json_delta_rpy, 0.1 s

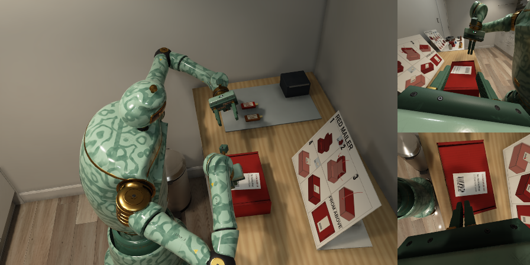R 424 -70 160, 22 37 -90, 96 9 27, 5. L 419 199 216, 15 -98 -16, -95 -10 -31, 60. Base. Camera 399 -859 1225, -7 70 -71, 100 1 -8

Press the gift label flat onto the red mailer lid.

{"right": {"position": {"x": -2.6, "y": -18.2, "z": 11.2}, "rotation": {"roll": 0.2, "pitch": -0.1, "yaw": 0.0}, "grip": 0.41}}
